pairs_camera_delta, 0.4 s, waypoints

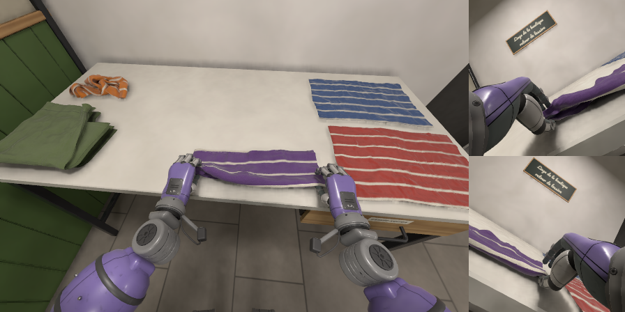R 243 69 519, 2 -13 99, 8 -99 -13, 26, tips 15 26 124, 21 68 125, 4 68 125, -13 68 122. L -112 44 538, 11 -12 99, -4 99 13, 26, tips 15 -26 124, 21 -67 126, 4 -67 125, -13 -68 122. Base. Head 0 52. Camera 1279, 0 -62 -79

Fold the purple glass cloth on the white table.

R: position x=+35 y=+4 z=-17 rotation rx=-7.8 ry=-0.9 rz=+0.7 grip=+11 thumb thumb_x=+0 thumb_y=-6 thumb_z=+0 index index_x=+0 index_y=+6 index_z=+0 middle middle_x=+0 middle_y=+6 middle_z=+0 ring ring_x=+0 ring_y=+5 ring_z=+0 | L: position x=-37 y=-2 z=-13 rotation rx=-7.4 ry=-0.6 rz=+0.5 grip=+11 thumb thumb_x=+0 thumb_y=+6 thumb_z=+0 index index_x=+0 index_y=-6 index_z=+0 middle middle_x=+0 middle_y=-5 middle_z=+0 ring ring_x=+0 ring_y=-6 ring_z=+0 | head pan=+0.0 tilt=+0.1
